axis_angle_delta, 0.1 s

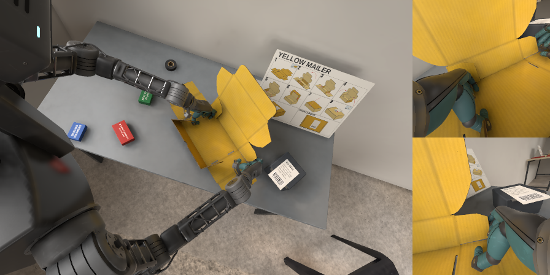R 593 -279 9, 32 56 -76, 87 -50 0, 30, tips 16 16 107, 16 77 107, 6 44 74, -10 40 66. L 558 -29 0, -8 -31 -95, -98 21 2, 30, tips 16 -16 107, 16 -77 107, 6 -44 74, -10 -40 66. Base. Camera 210 -273 913, 31 18 -93, 77 -62 14

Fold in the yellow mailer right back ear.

right position: -2.6 1.6 0.1; rotation: 0.00 0.00 1.00 5.5; gripper: 2.9; thumb: 0.0 0.0 0.0; index: 0.0 0.1 0.0; middle: 0.0 0.0 0.0; ring: 0.0 0.0 0.0
left position: -0.8 0.1 -1.7; rotation: 0.32 0.94 0.09 0.8; gripper: 2.9; thumb: -0.3 0.0 0.0; index: -0.1 0.1 0.1; ring: 0.0 0.0 0.0
base: 0.0 0.0 0.0
